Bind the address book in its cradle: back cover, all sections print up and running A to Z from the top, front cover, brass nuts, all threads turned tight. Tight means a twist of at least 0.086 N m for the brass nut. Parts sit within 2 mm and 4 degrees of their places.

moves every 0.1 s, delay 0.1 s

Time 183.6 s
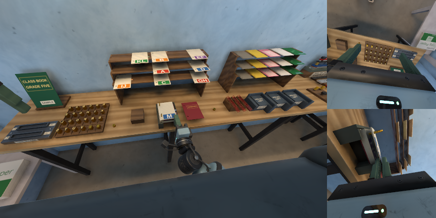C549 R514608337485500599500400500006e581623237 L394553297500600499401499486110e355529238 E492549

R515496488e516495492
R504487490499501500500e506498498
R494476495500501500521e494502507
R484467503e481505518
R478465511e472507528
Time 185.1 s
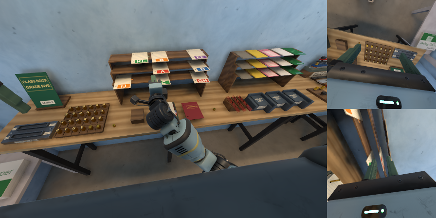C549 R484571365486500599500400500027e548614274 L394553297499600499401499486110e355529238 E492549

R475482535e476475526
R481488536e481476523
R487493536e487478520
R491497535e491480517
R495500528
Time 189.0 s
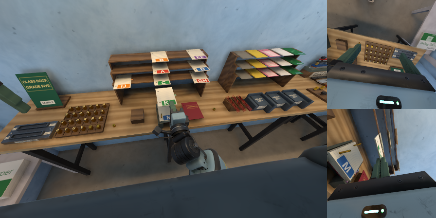C549 R507588339485500599500400500001e573624249 L394553297500600499401499486110e355529238 E492549

R501528497e506501486
R500521498
R500512499
R500505500
hold
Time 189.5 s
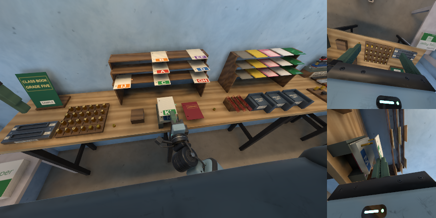C549 R507601338486500599499400500001e576624241 L394553297499600499401499486110e355529238 E492549

hold
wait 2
R500500500500500501500
R499500500
R499504500
R500508500
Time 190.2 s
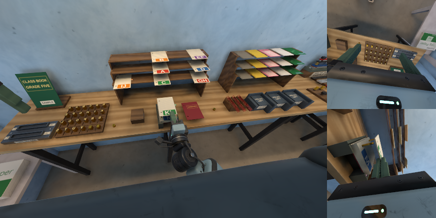C549 R507601338486500599500400500001e576624241 L394553297499600499401499486110e355529238 E492549

R500513500
R500515500
R500511500
hold
hold
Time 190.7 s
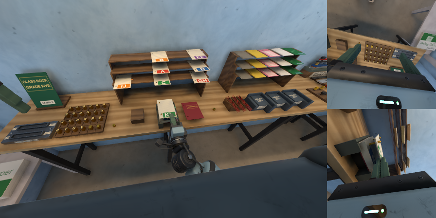C549 R507606338486498599501400499001e576624239 L394553297499600499401499486110e355529238 E492549

hold
R500499500e503499504
R500493500e502499506
R500488500e501499506
R500487500
R500491500500500499500
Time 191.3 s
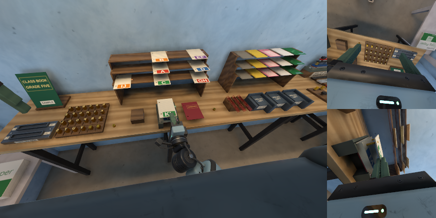C549 R507603338486500599501400500001e576624240 L394553297499600499401499486110e355529238 E492549

hold
hold
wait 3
R501501500
R501504500
R500508500
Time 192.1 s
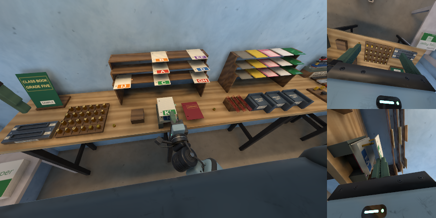C549 R507601338486500599500400500001e576624241 L394553297499600499401499486110e355529238 E492549

R500512500
R500515500
R500510500
hold
hold
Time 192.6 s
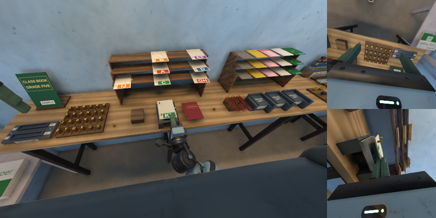C549 R507607338486500599500400500001e576624239 L394553297499600499401499486110e355529238 E492549

R500501500499500500510
R500501500500500500507
R500500500500500500500
hold
R503499500
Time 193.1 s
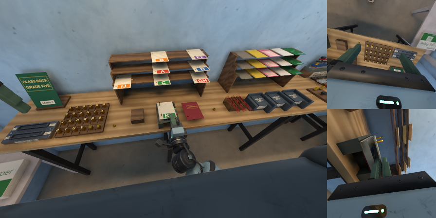C549 R507607338486500599500400500006e576624239 L394553297499600499401499486110e355529238 E492549

R509500500
R517500500e517496499
R525500500e525494498
R526500497e525493494
R520499490e521494489
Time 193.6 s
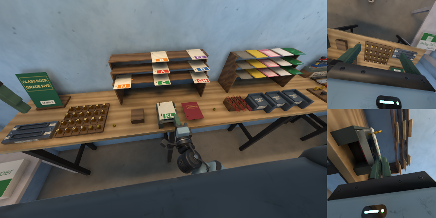C549 R514607338486500599500400500006e583623238 L394553297500600499401499486110e355529238 E492549

R510495487
R499487490
R485478495500500500521
R473472499e473508515
R464474503e463509521
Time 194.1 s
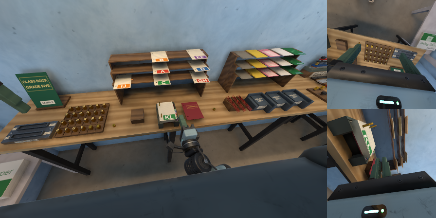C549 R517602333485500599500400500009e585622236 L394553297499600499401499486110e355529238 E492549

R456481510e454508523
R452489514e450505523
R450491516501499500500e450501523
R451492516e452497522
R450491516e453494521
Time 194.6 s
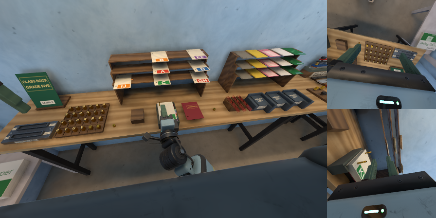C549 R494593338486500599500400500027e562625248 L394553297499600499401499486110e355529238 E492549

R451491516e454490520
R451492516e455487519
R452493517e459484521
R452493518e466478533
R457494522e475474542
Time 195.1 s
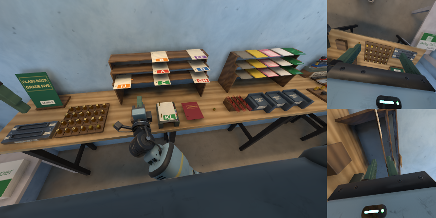C549 R470588347485500599500400500027e537619259 L394553297499600499401499486110e355529238 E492549

R466495527e480473539
R475498532e485473536
R483499534e489475530
R491500531e492481521
R496501522
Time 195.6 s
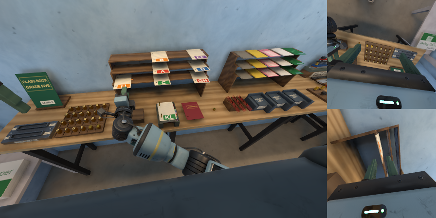C549 R450585363485499599500400499027e527605278 L394553297499600499401499486110e355529238 E492549

R499501513
hold
hold
hold
hold
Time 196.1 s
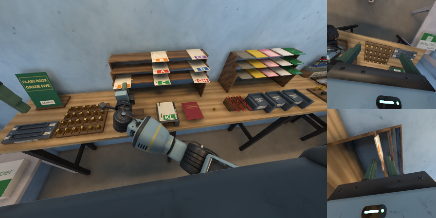C549 R449585369485500599500400500027e525602282 L394553297499600499401499486110e355529238 E492549

R500500501
hold
R500500500
hold
R500500500500500500472
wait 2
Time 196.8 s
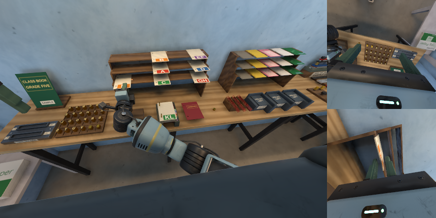C549 R449586369485500599500400500015e525602282 L394553297499600499401499486110e355529238 E492549

hold
hold
hold
R501497499
R501492497
R502490490
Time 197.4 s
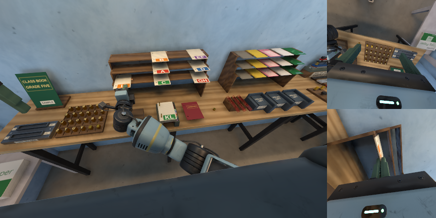C549 R449585369485500599500400500001e525602282 L394553297499600499401499486110e355529238 E492549

R504493480
R513498474
R527499475e525519490
R540500478e536521491
R548500480e542521489
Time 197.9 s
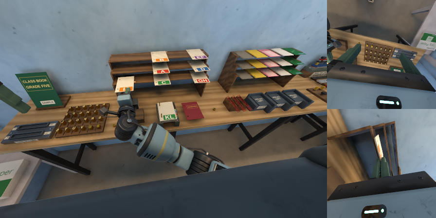C549 R455582359485500599500400500001e531608277 L394553297500600499401500486110e355529238 E492549

R552500480e544520487
R554500480e546517486
R553500480e547514484
R553500480500501500500e547510483
R551501482e547507483
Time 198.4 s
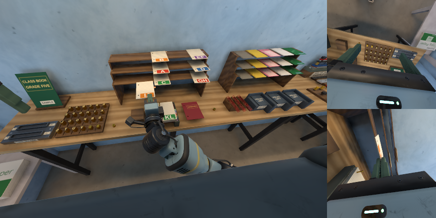C549 R485582346484500599500400500001e555618270 L394553297500600499401500486110e355529238 E492549

R544504485e543503484
R534506490e536501486
R522506494
R516509497
R516516497500500500500
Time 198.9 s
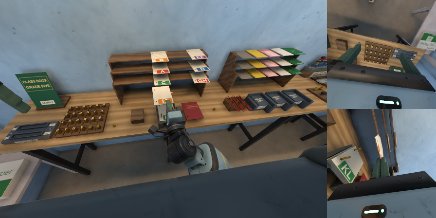C549 R503585340485500599500400500001e575619262 L394553297500600499401499486110e355529238 E492549

R514524496
R508531495e516501484
R503530496e510501488
R500523498
R499514499
